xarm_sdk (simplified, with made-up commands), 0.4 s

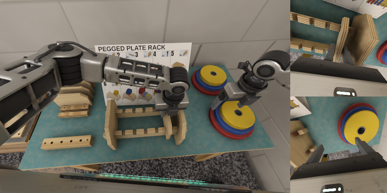R 383 -301 158, 0 0 -100, 15 -99 0, 100. L 351 -68 115, 0 0 -100, 15 -99 0, 25. Base. Head 4 56. Camera 111 5 594, 56 4 -83, 7 -100 0
right.set_servo_cartesian([383.0, -300.7, 157.7, -180.0, -0.1, 8.4])
right.set_gripper_position(775)
left.set_servo_cartesian([350.8, -68.3, 115.0, -179.9, 0.1, 8.5])
left.set_gripper_position(190)
base.move(0.0, 0.0, 0.0)
head.move(4.0, 56.1)

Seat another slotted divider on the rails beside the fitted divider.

right.set_servo_cartesian([383.0, -300.7, 157.8, -180.0, -0.1, 8.4])
left.set_servo_cartesian([356.4, -32.1, 179.1, -180.1, 0.0, 0.7])
base.move(-0.1, 0.0, 0.0)
head.move(3.9, 56.0)
